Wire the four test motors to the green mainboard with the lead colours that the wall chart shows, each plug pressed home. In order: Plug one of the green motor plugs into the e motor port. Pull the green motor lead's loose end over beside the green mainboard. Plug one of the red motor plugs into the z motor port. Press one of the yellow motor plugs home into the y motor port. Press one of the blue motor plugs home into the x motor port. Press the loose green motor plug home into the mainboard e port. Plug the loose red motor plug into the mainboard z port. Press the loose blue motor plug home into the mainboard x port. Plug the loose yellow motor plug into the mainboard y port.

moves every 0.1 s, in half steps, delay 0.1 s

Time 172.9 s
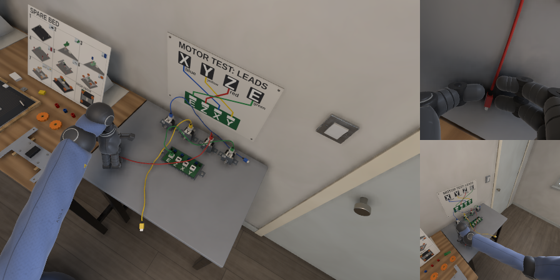C556 R440708358500600500506500400012t500482659i515516660m485516660e411666233

Rt500503500i500495500m500495500
Rt500503500i500495500m500495500
Rt500504500i500495500m500495500
Rt500499500i500495500m500499500
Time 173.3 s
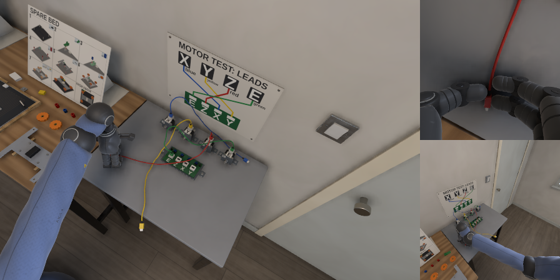C556 R440708358500600500506500400005t500485659i515512660m485512660e411666233

Ri500495500
Ri500494499
Ri500494500
Rt500502499i500499499m500499499
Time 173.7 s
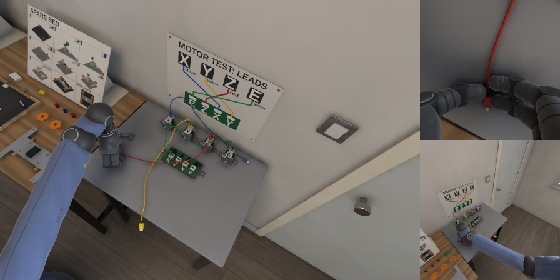C556 R440708358500600500506500400004t500483659i515507660m485511660e411666233

Rt500504499i500499499m500497499
Rt500506498i500498498m500495498
Rt500506497i500497498
Rm500495498
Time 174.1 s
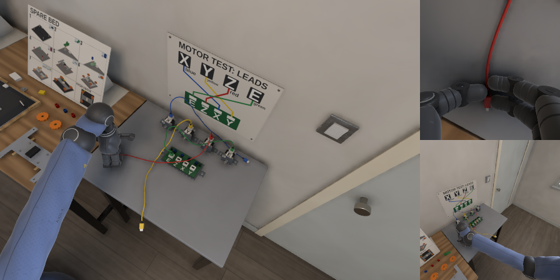C556 R440708358500600500506500400001t500485659i515506660m485511660e411666233

hold
hold
R498486499501500498500
R498474499503498495500
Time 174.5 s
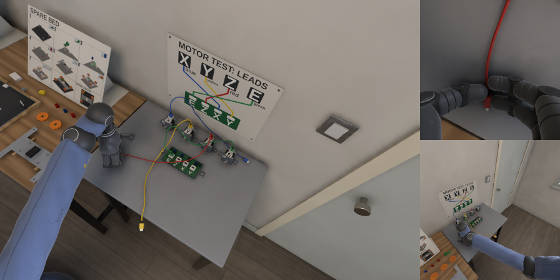C556 R440708358500600501506501400001t500485658i515506660m485510660e412666233

R500462496511492486500t500504498m500496498
R504456490520486475500t500503499i500498499m500497499
R507452485526480465500
R510454483530476462500
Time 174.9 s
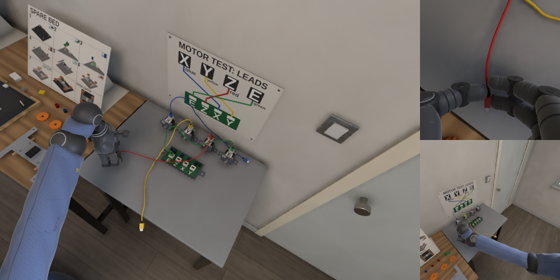C556 R441699357516598514516511402001t500485659i515506660m485511660e423667222

R512458484531474465500t500504498m500496498
R512462484529476468500t500505498i500497499
R515466483526476469500i500496498
R521466480529472468500m500495498e614458424
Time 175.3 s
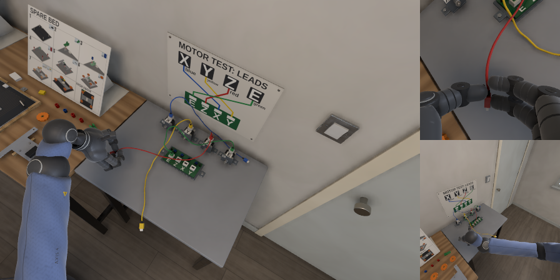C556 R445691354535586538538524410001t500485659i515506660m485511660e448662206

R528466477531468468500t500506497e600458416
R534466474535464465500e577464401
R540466473536460464500e568462385
R545468472536456464500e573448373
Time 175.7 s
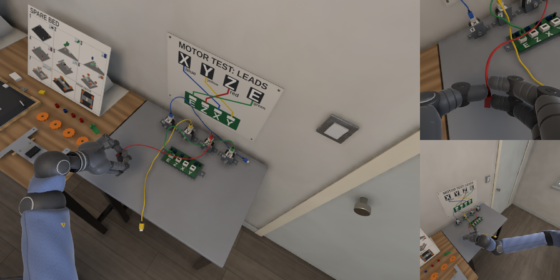C556 R453684350540564565565530430000t500485659i515506660m485511661e468652187

R553470471536454464500e585428376
R557476472535450465500e597408388
R561480474533448469500e598396405
R566484477532444470500e595390425
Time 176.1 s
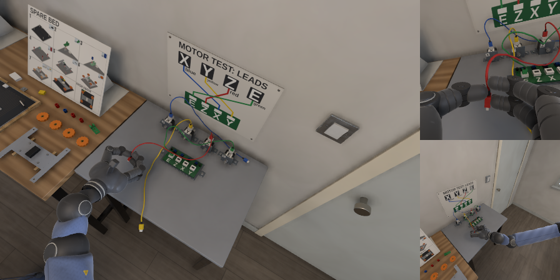C556 R464678345526537589590524464000t500485659i515506660m485511661e487636166

R568486481530444474500e586394447
R571490483526442476500
R573492488524442480500
R575494492520442482500
